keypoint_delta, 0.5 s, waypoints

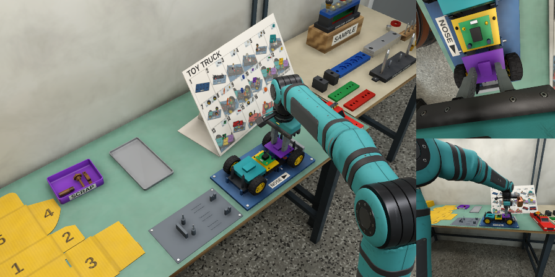R 226 1016 1024, 0 100 1, -65 0 76, 36. Camera 1098, -1 70 72, 100 1 0

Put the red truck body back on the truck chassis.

R544455549504500422498500576
